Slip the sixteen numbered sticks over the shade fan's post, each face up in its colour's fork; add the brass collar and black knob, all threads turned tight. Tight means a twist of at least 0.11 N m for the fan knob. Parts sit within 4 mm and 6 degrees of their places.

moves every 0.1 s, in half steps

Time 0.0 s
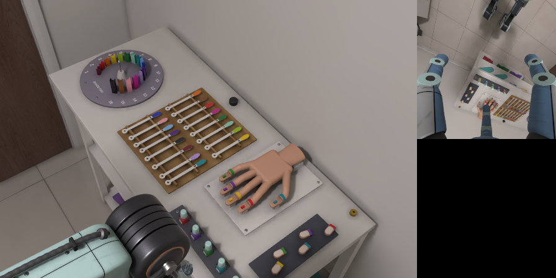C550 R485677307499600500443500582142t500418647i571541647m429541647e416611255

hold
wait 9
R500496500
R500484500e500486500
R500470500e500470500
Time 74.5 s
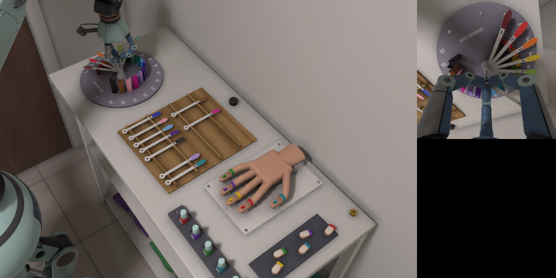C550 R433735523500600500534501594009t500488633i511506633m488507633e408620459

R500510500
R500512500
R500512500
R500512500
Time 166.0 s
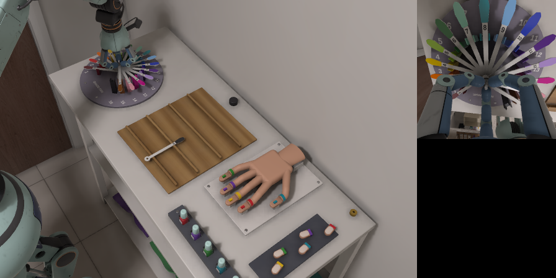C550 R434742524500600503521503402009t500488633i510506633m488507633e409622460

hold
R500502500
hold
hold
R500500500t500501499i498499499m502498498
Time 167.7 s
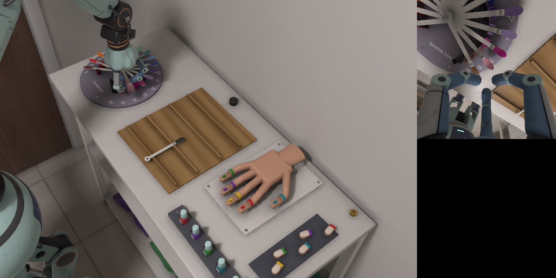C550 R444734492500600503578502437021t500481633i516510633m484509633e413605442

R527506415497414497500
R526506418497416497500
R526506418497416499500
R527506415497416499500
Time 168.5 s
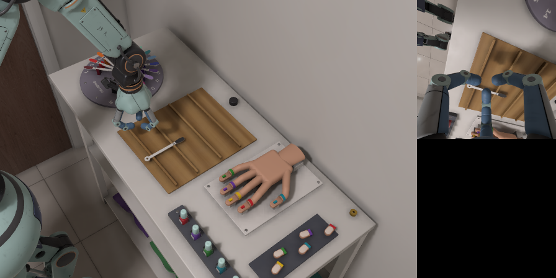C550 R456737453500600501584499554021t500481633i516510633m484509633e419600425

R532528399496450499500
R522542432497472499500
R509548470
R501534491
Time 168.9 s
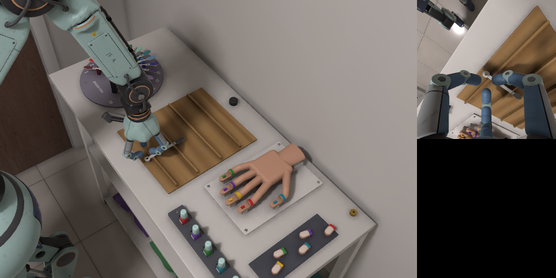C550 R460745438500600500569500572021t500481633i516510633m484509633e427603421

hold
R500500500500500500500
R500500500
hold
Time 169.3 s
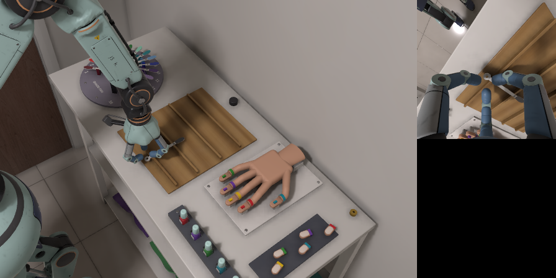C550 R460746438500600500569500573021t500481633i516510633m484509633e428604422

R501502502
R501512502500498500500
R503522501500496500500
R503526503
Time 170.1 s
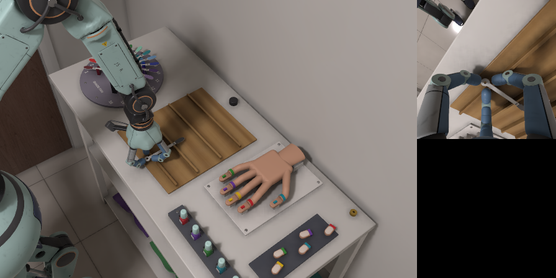C550 R461752439500600500568500574021t500481633i516510633m484509632e432608424

hold
Rt500505500i496497500m504498500
hold
Rt500505500i496497500m504498500
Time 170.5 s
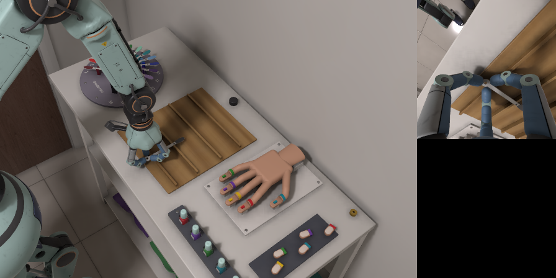C550 R461752438500600500568500574014t500485633i513507633m487507632e432608424

Rt500505500i495497500m504498500
Rt500504500i495498500m504498500
Rt500505500i495498500
Rt500502497i497499497m502499498
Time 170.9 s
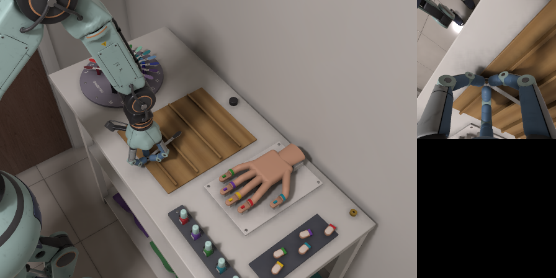C550 R461752438500600500568500574009t500488635i511506634m488507633e432608424

Ri496498496m504498497
R500498500t500502496
R500474500
R499446504500504500500
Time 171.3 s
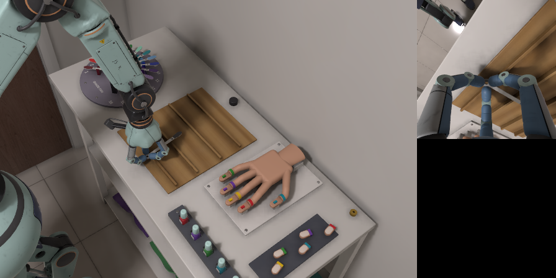C550 R461748439500600500568500573010t500487632i511506633m488507633e430607423

R492422528500526500500
R482414554500550500500
R473438580500570500500
R468470597501580502500
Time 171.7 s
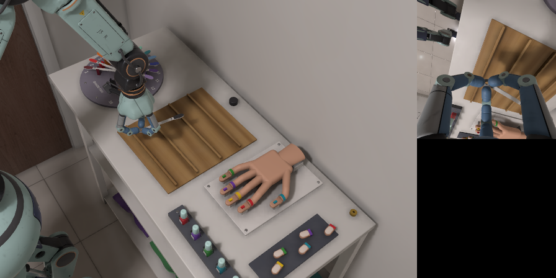C550 R457734452500600499591500541010t500487632i511506633m488507633e419598423

R469492598501586502500
R471498593503588501500
R471500587503586501500
R473500585503588501500
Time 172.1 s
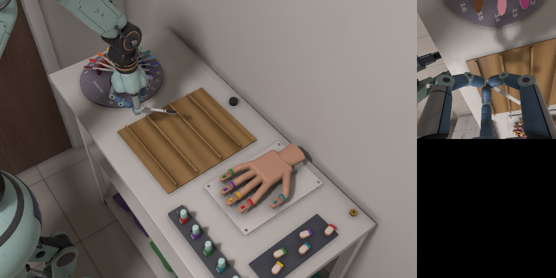C550 R450733471500600499598500478010t500487632i511506633m488507633e416600431

R473502585502586499500
R473502585502586499500
R471500587503588501500
R471498587503586501500
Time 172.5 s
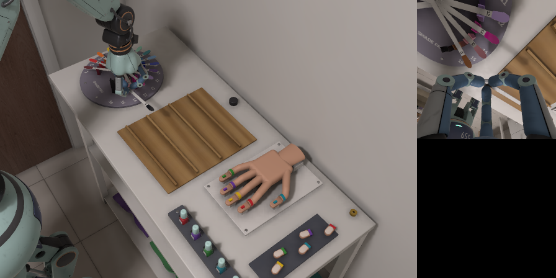C550 R444733490500600500565500424010t500487632i511506633m488507633e413605440

R470500594501588502500
R469500598501586502500
R466500608502580499500
R466500608502570499500
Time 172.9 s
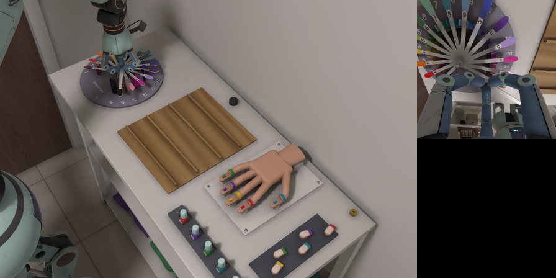C550 R438733509500600500516500401010t500487632i511506633m488507633e410612451

R470500590502544499500
R479500566502518499500
R490500533t500502499m504498497
R497500509
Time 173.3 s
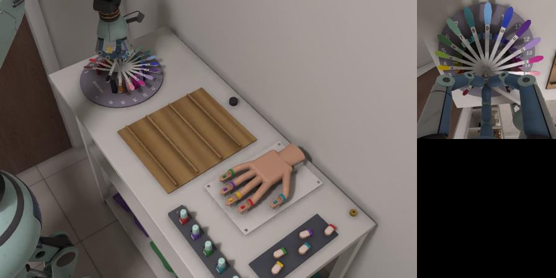C550 R433733524500600500496500400010t500487632i511506633m488507633e407618458

hold
hold
R500502500503502501500
R500508500508506499500
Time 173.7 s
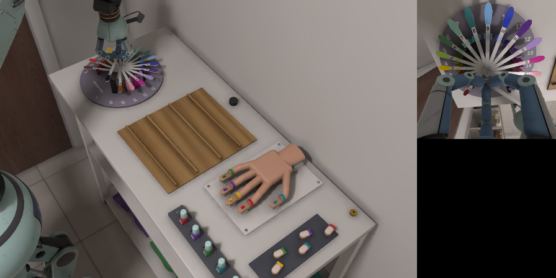C550 R433733524500600502495502400010t500487633i511506633m488506632e408618458

R499510498510506499500
R499510498
R500510500
R500512500
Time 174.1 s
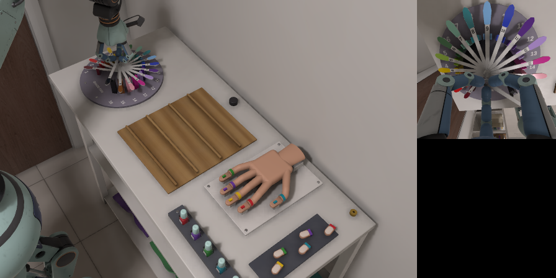C550 R433736524500600505493505400010t500487633i511506633m488506632e408618458

R500512500
R500512500
R500510500
R500510500
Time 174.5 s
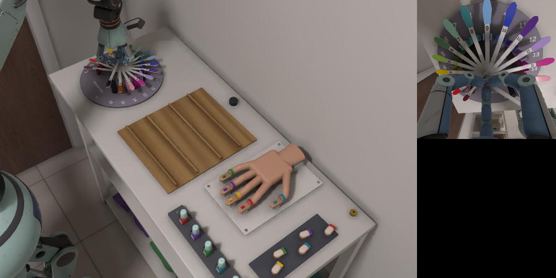C550 R433738524500600505493505400010t500487633i511506633m488506632e408619458

R500510500
hold
hold
hold
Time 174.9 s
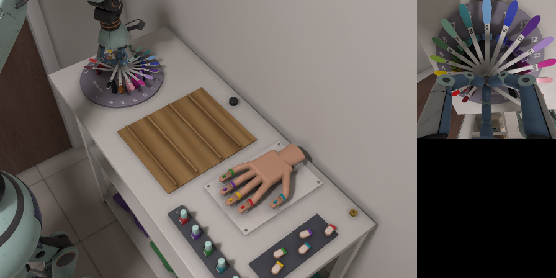C550 R433739524500600505493505400010t500487633i511506633m488506632e408620459

R500504500504502499500
R499510498506504498500
R499510498504502499500
R500510500
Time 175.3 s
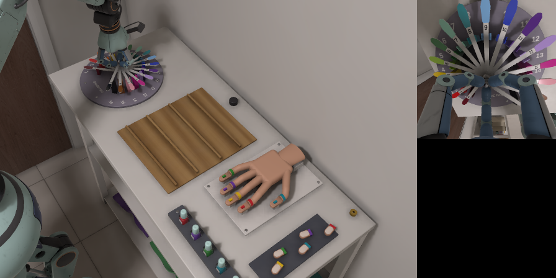C550 R433741524501600508491508401010t500487633i511506633m488506632e409619459

R500508500
hold
R500500500
hold
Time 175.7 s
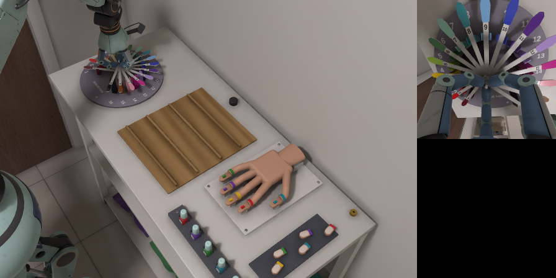C550 R433742524501600508492508401010t500487633i511506633m488506632e409620459

Rt500502499i497499498
Rt500501500i499499499m501499499
R500498500t500499500i501501500m499501500
R500496500t500496500i503502500m497502500
R500492500t500494500i505503500m495503500
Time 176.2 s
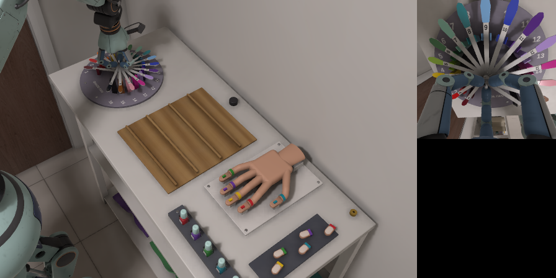C550 R433741524501600508492508401012t500486633i512506633m488507632e409620459

R500476500t500494500i505503500
R500458500m497502500
R499448498
R500450500i501501500
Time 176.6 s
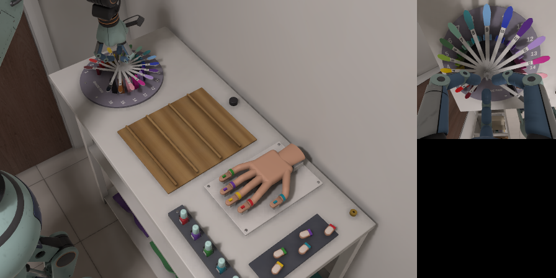C550 R434733524501600508492508401022t500480633i517509633m483510632e407615456

R500470500
R500490500
hold
hold
hold
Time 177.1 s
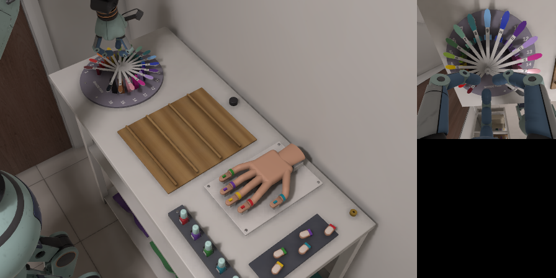C550 R433729524501600508492508401023t500480633i517510633m483510632e407614455

B500497500
B500494500
B500490500
B500487500
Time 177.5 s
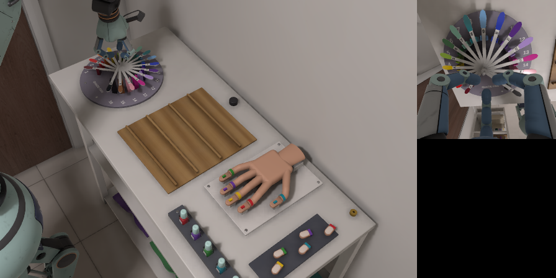C550 R435729522501600508492508401023t500480633i517510633m483510632e408614453

B500484500
B500481500
B500479500
B501476500
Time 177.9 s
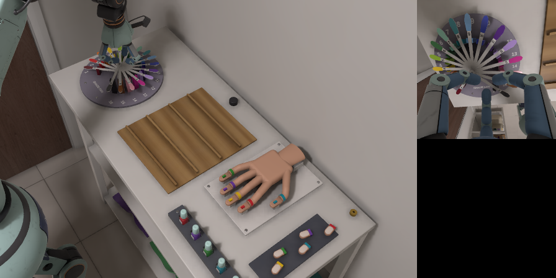C550 R440729514501600508492508401023t500480633i517510633m483510632e412614446

B501474501
B500471501
B500469500
B500467500
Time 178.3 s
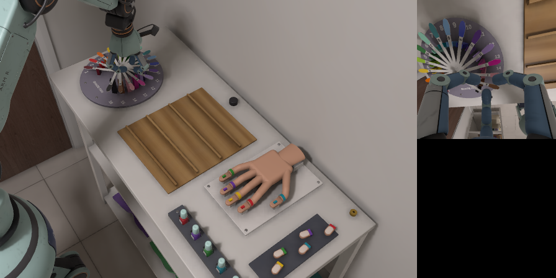C550 R447729504501600508492508401023t500480633i517510633m483510632e419614436

B501465500
B501464500
B500463500
B500462501
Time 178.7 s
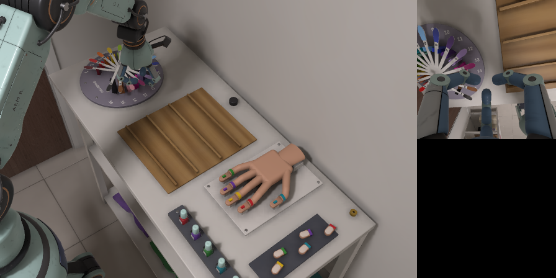C550 R456730491501600508492508401023t500480633i517510633m483510632e428614424

B500461501
B501461500
B501461500
B500460500
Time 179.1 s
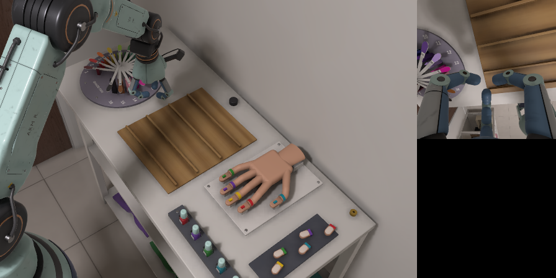C550 R466730477501600508492508401023t500480633i517510633m483510632e438614410

B500460500
B500462500
B501462501
B501464501
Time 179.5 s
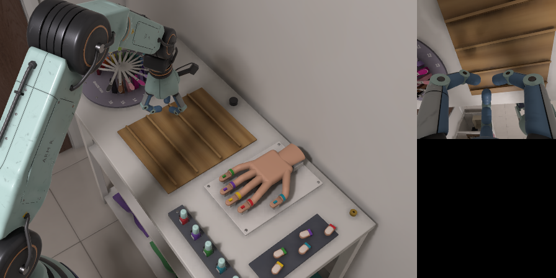C550 R475729463501600508492508401023t500480633i517510633m483510632e448614396

B500465500
B500466500
B500468500
B501470500
